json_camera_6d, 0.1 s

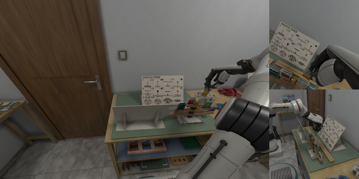R 516 -14 618, -18 81 56, -6 -58 81, 0, tips 21 58 176, 33 76 177, 8 75 178, -14 61 80, -31 59 72. Base. Camera 636, 0 -85 -53
{"arm": {"position": [0.516, -0.014, 0.618], "rotation": [-0.982, -0.109, -0.154, -0.063, -0.582, 0.811], "gripper": 0.000, "thumb": [0.021, 0.058, 0.176], "index": [0.033, 0.076, 0.177], "middle": [0.008, 0.075, 0.178], "ring": [-0.014, 0.061, 0.080], "little": [-0.031, 0.059, 0.072]}, "base": [0.000, 0.000, 0.000]}

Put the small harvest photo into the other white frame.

{"arm": {"position": [0.516, -0.008, 0.616], "rotation": [-0.980, -0.096, -0.176, -0.089, -0.580, 0.810], "gripper": 0.000, "thumb": [0.022, 0.074, 0.170], "index": [0.031, 0.068, 0.174], "middle": [0.008, 0.066, 0.174], "ring": [-0.014, 0.062, 0.079], "little": [-0.031, 0.059, 0.072]}, "base": [0.000, 0.000, 0.000]}
